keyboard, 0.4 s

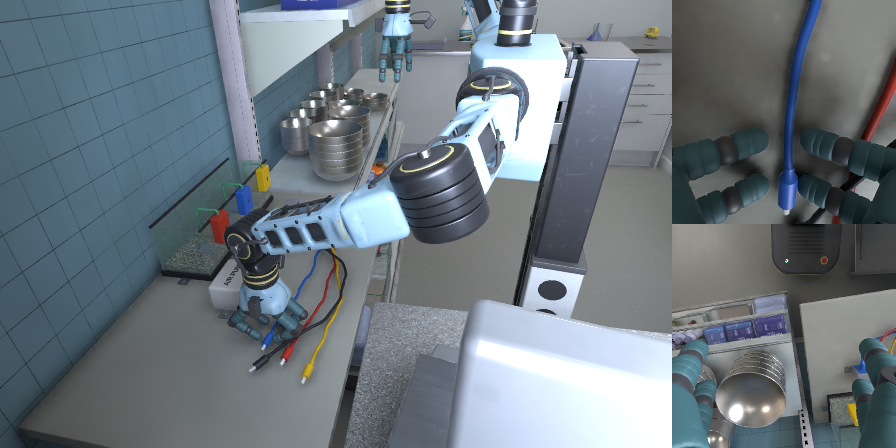R 142 220 1110, 0 100 0, -36 0 -93, 112, tips 19 -66 131, 19 66 131, -19 66 131, -19 -66 131. L -144 562 553, 0 100 2, 97 0 -23, 19, tips 19 18 109, 19 -18 109, -19 -18 109, -19 17 109. Base. Camera 1465, -2 51 86, 100 5 0

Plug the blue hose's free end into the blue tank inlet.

L> f1 x10 thumb 0 -6 0 index 0 6 0 middle 0 5 0 ring 0 -6 -1
